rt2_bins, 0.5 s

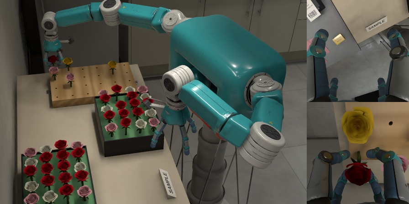R 425 -718 59, 1 -3 -100, 88 47 -1, 43, tips 0 -28 123, 30 0 123, 0 28 123, -29 0 123. L 349 227 305, -1 0 -100, 0 -100 0, 126, tips 0 73 123, 73 0 123, 0 -73 123, -73 0 123. Base. Camera 951 1118 1259, -40 -68 -61, -87 49 3

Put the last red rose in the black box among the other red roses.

0 128 128 117 128 128 128 206 128 134 128 122 128 128 128 121 128 134 128 128 128 128 128 128 128 128 0 128 128 128 128 128 128 128 128 128 128 128 128 128 128 128
